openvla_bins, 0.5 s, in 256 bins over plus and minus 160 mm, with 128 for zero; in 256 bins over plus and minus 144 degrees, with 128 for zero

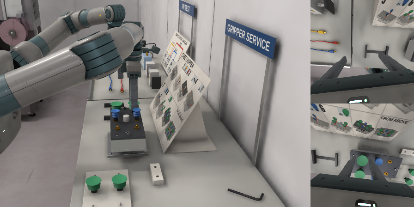R -80 -2 1180, -1 92 38, 14 38 -91, 54. L -175 -145 1458, -2 92 38, 34 36 -87, 127. Base. Camera 584, 1 -92 -38

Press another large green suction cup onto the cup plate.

125 134 70 128 128 128 108 128 128 128 128 128 128 253 128 128 128
